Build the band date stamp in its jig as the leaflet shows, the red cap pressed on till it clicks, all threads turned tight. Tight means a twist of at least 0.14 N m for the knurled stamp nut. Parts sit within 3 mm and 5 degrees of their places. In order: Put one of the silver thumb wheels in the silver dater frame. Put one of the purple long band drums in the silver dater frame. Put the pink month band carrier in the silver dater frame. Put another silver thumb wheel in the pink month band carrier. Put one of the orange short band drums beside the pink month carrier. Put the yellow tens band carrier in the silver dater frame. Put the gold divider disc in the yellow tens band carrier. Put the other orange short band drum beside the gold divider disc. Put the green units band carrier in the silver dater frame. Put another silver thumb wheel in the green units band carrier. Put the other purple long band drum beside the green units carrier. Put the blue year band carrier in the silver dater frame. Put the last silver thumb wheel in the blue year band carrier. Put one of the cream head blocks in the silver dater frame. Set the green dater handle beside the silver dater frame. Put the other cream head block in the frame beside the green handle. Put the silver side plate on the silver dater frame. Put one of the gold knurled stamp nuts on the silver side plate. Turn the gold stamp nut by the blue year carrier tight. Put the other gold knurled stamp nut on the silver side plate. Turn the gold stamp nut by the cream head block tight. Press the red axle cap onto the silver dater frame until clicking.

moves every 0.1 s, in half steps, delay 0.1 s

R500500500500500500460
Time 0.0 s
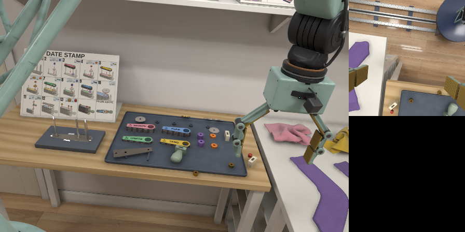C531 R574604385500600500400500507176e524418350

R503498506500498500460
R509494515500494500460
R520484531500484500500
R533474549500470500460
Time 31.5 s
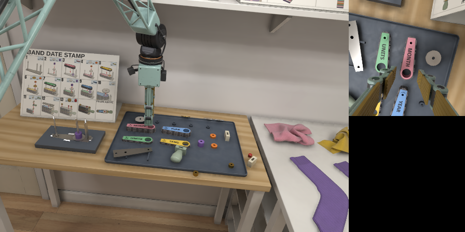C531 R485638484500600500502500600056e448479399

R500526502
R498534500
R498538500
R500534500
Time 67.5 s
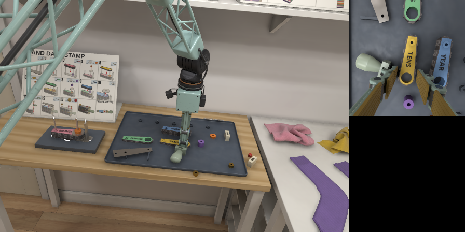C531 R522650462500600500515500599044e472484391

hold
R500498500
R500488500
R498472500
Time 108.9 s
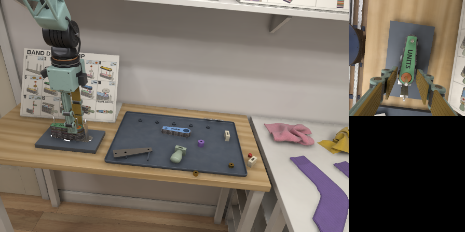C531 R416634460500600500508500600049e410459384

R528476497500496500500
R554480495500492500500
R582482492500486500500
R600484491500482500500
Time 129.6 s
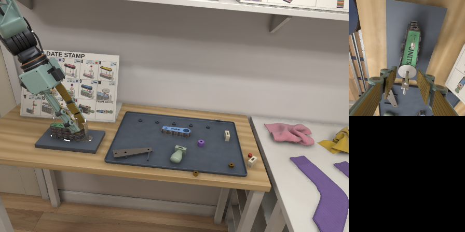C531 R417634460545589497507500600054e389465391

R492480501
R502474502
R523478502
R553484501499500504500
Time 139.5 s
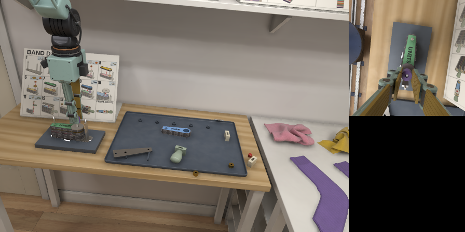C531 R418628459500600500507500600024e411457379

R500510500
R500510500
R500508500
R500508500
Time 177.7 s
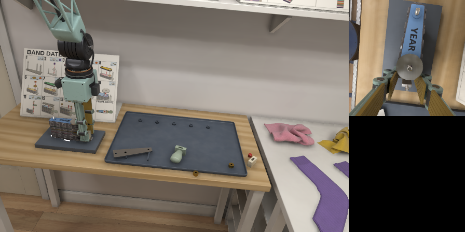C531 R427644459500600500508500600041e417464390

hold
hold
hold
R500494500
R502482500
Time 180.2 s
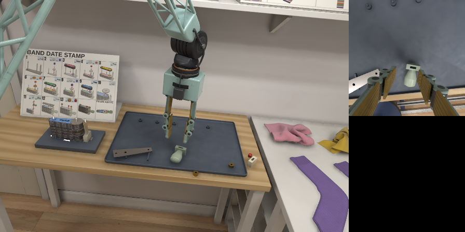C531 R516633447498600500594502465056e465469377

R514510500
R506508499
R502504500
hold
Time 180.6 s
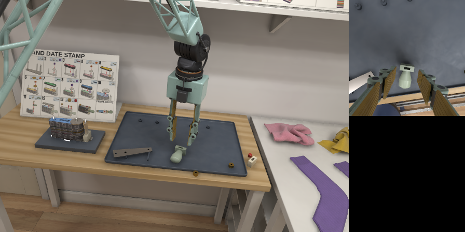C531 R518634447500600500593500464056e466470377

hold
hold
R500508500
R500516500
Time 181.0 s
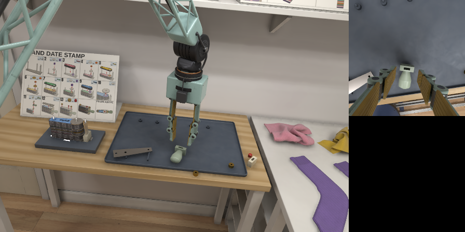C531 R518635447500600500593500464056e466470378

R500530502
R500542500
R500546500
R500540500
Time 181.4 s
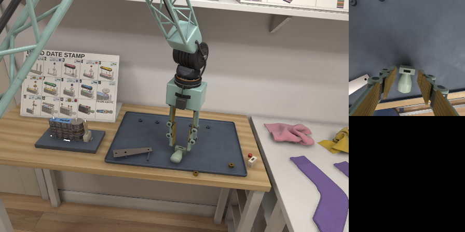C531 R518642447500600499593500464056e468473380

R498528500
R500518500
R500506500
hold
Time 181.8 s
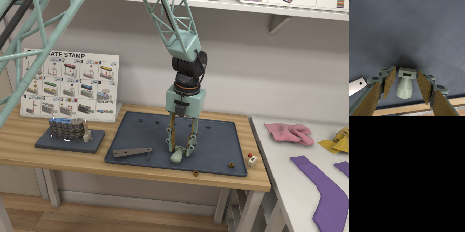C531 R518647447500600499593500464056e470476383

hold
hold
R500500500500500500475
hold
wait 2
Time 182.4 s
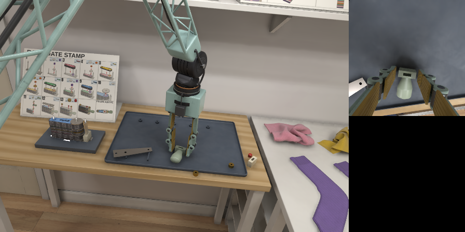C531 R518647447500600500593499464055e470476383

hold
hold
R498494500
R496486499
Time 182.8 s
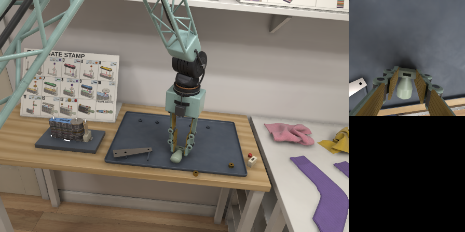C531 R518647447500600500593499464041e469476383

R480478501500494500500
R458474505500484502500
R433472510500470500500
R415468511500458500500
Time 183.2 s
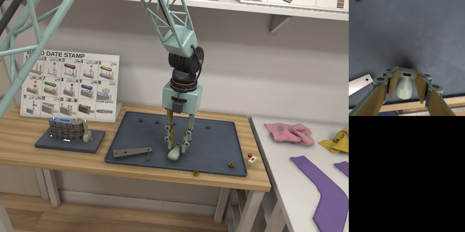C531 R512643448500600500596500472041e463471381

R403466513498448500500
R401466513498440502500
R401468513499436504500
R400468511499432504500
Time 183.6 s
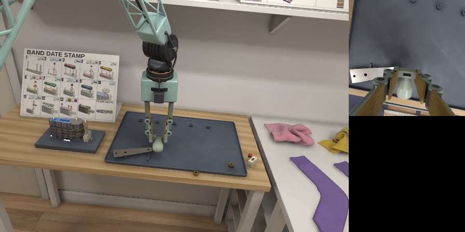C531 R491635451502600500599498513041e448464379

R401468513497428505500
R401468513497426505500
R401470513499428504500
R401468513499428504500
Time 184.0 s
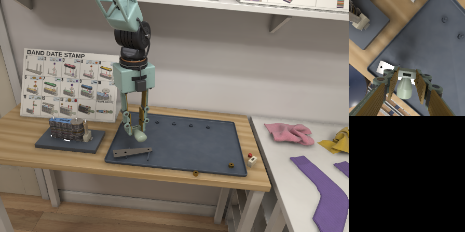C531 R469629453502600500578499563041e435458377

R399468514499430504500
R399468514499434504500
R401472513499442504500
R405476513499450504500
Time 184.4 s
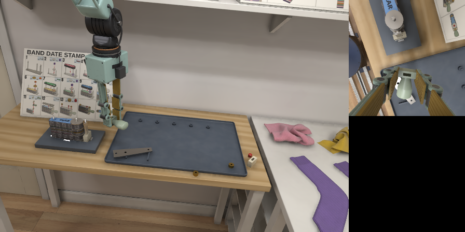C531 R447622456502600500536499593041e423454374

R417480513499460504500
R435486509499472504500
R455494508499482504500
R470498505501490504500
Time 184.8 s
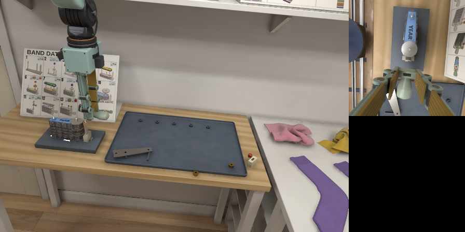C531 R432618458502600500512500599041e416453373

R485502505
R492504501
hold
R498500500
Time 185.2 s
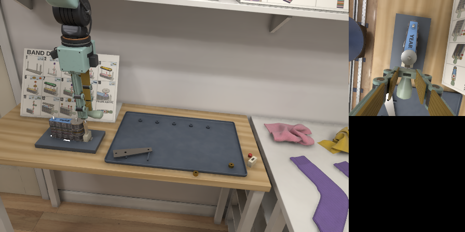C531 R427618459500600500507500600041e415453373

hold
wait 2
R500502500
R502508500
R502512500
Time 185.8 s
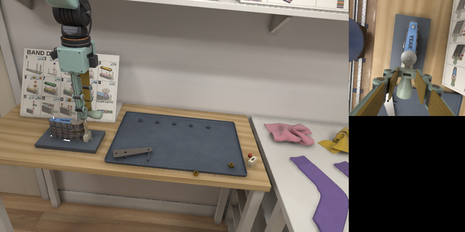C531 R427619459500600500507500600041e415453374

R500512502
R500510500
R500510500
R500510500
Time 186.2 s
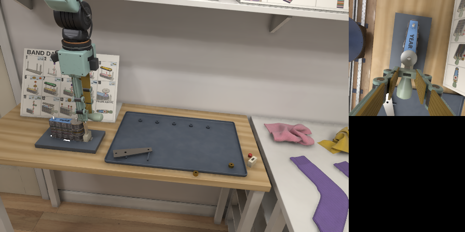C531 R427622459500600500508500600041e415454375

R500510500
R500510500
R500508500
R500510500
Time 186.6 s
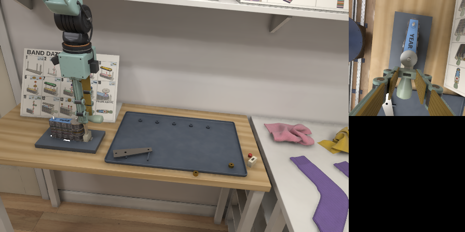C531 R427624459500600500508500600041e415455377

R500510500
R500510500
hold
hold
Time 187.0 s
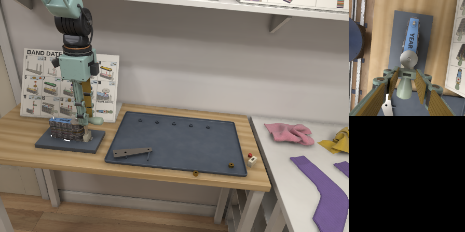C531 R427626459500600500508500600041e415456378

hold
R500506500
R500516500
R500530500
R500540500
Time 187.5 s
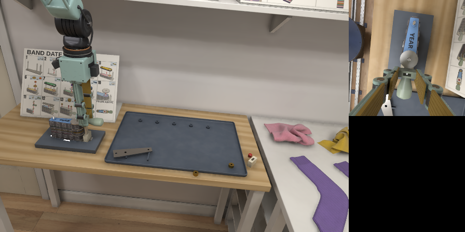C531 R427627459500600500508500600041e415456379

R500540500
R500536500
R500526500
R500516500
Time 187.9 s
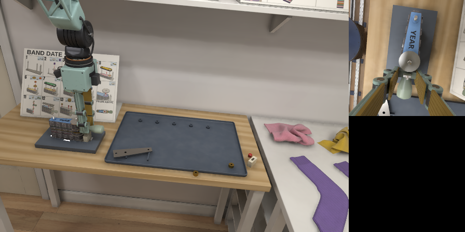C531 R427636459500600500508500600041e416460384

hold
R500502500
hold
hold
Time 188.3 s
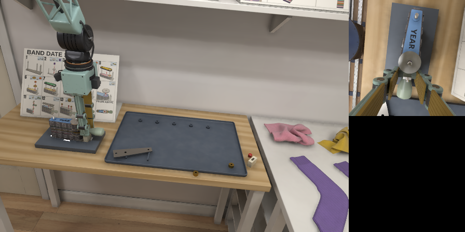C531 R427638459500600500508500600041e416461385

R500502500500500500515
hold
hold
hold
hold
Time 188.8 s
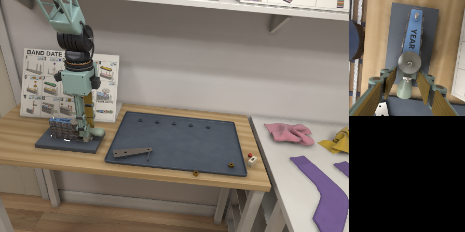C531 R427638459500600500508500600056e417461386

hold
R500494500
R500482500
R504462499
R508438499
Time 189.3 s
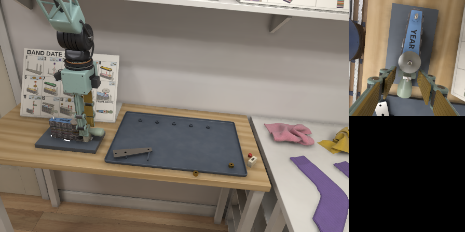C531 R427635459500600500508500600056e416459383

R516422497498502500500
R526416497498506500500
R540424495498508500500
R554434493498508500500
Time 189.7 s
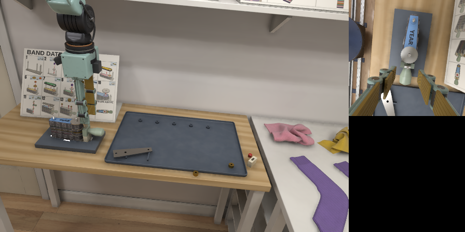C531 R432618458500600501510499599056e417452372

R570450492498508500500
R585464489498510500500
R600480489498510498500
R605494488500512498500
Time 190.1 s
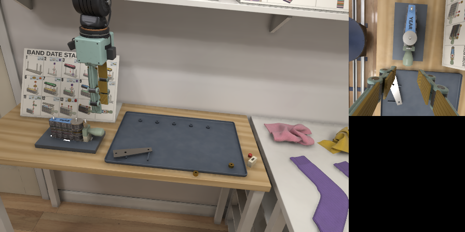C531 R445609457499600501516500599056e422450367

R607504485500512498500
R609508485499514496500
R607512487497514496500
R607510487499514496500
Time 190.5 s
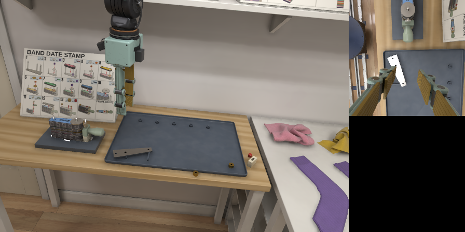C531 R471609453498600500526500596056e436453367

R609510487499516496500
R607510485499516496500
R607510487499516496500
R609508487499516496500
